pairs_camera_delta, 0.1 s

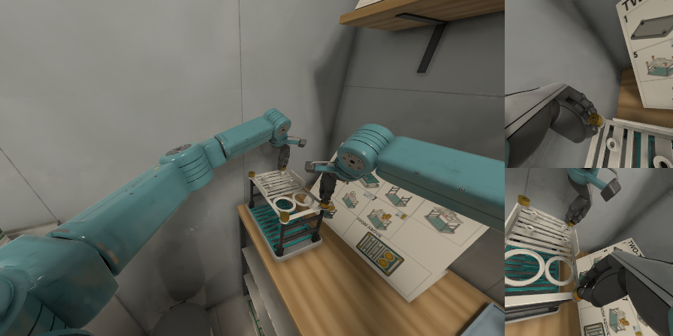R 211 85 486, -2 87 49, 28 -47 84, 4, tips 17 38 123, 23 56 125, 7 59 126. L 119 -9 677, -1 87 50, -35 46 -81, 13, tips 10 -33 123, 25 -63 125, 6 -59 125. Base. Head 34 29. Camera 508, 0 -87 -49

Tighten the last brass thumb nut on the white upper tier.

R: position x=+1 y=-1 z=-2 rotation rx=-0.1 ry=-0.1 rz=-0.1 grip=-1 thumb thumb_x=-1 thumb_y=-2 thumb_z=+1 index index_x=+0 index_y=+0 index_z=+0 middle middle_x=+0 middle_y=-4 middle_z=-2 | L: position x=+1 y=+0 z=-1 rotation rx=-0.2 ry=+0.3 rz=+0.0 grip=-12 thumb thumb_x=+1 thumb_y=-25 thumb_z=-10 index index_x=-3 index_y=+16 index_z=-6 middle middle_x=+0 middle_y=+9 middle_z=-4 | base forward=+0 left=+0 turn_left=+0.0
